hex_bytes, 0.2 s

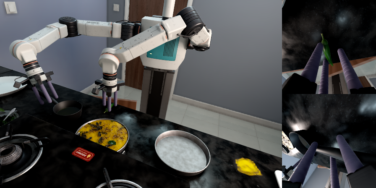R -399 481 730, 42 88 -21, -91 41 -10, 62. L -111 503 753, 1 100 0, -91 0 41, 49. Camera 518, 5 49 87, 100 -10 0

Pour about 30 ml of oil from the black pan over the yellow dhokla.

7F28058037F67F88007638007FF8007F37FF800941
